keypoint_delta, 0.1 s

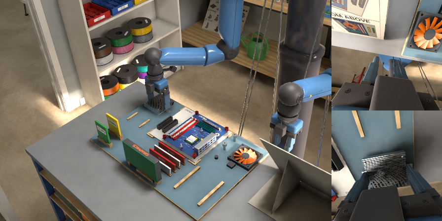R -123 1043 1363, 0 100 0, -69 0 73, 92. L 326 1004 1010, 0 100 1, -71 0 70, 38. Base. Camera 1088, -6 63 78, 100 9 0

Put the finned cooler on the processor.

R512482479481501500517501500 B500500500
